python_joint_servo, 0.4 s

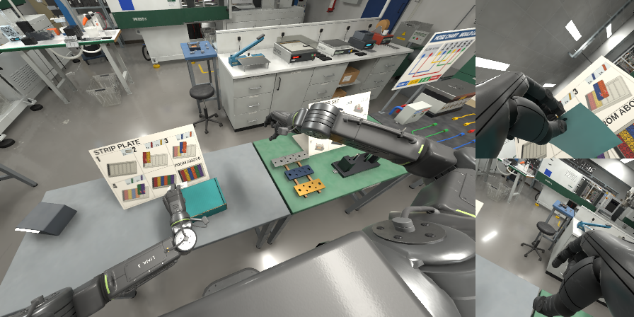R joints 34 78 -35 130 44 -54 64, 501 -275 357, 29 22 -93, 96 -6 28, 28, tips 13 11 105, 13 67 105, 5 36 63, -8 34 55, -18 32 50. L joints 27 33 -83 102 -68 -81 107, 492 94 177, 86 8 -50, -50 -4 -87, 0, tips 12 -34 103, 20 -43 105, 5 -44 104, -8 -36 47, -18 -35 43. Torso joints 913. Base. Head -19 50. Camera 126 -30 729, 61 -21 -77, -33 -95 0
right.servo_j([0.588, 1.357, -0.617, 2.271, 0.761, -0.939, 1.121])
right.gripper.move(0.028)
right.move_thumb(0.013, 0.011, 0.105)
right.move_index(0.013, 0.067, 0.105)
right.move_middle(0.005, 0.036, 0.063)
right.move_ring(-0.008, 0.034, 0.055)
right.move_little(-0.018, 0.032, 0.050)
left.servo_j([0.467, 0.570, -1.441, 1.775, -1.192, -1.413, 1.862])
left.gripper.move(0.000)
left.move_thumb(0.012, -0.034, 0.103)
left.move_index(0.020, -0.043, 0.105)
left.move_middle(0.005, -0.044, 0.104)
left.move_ring(-0.008, -0.036, 0.047)
left.move_little(-0.018, -0.035, 0.043)
torso.move(0.913)
base.move(0.000, 0.000, 0.000)
head.move(-0.332, 0.874)

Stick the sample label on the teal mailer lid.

right.servo_j([0.591, 1.351, -0.617, 2.273, 0.758, -0.946, 1.121])
right.gripper.move(0.027)
left.servo_j([0.467, 0.573, -1.440, 1.775, -1.192, -1.412, 1.865])
left.move_thumb(0.012, -0.039, 0.102)
left.move_index(0.019, -0.041, 0.103)
left.move_middle(0.005, -0.042, 0.103)
left.move_ring(-0.009, -0.035, 0.047)
base.move(0.000, -0.034, 0.001)
head.move(-0.331, 0.874)
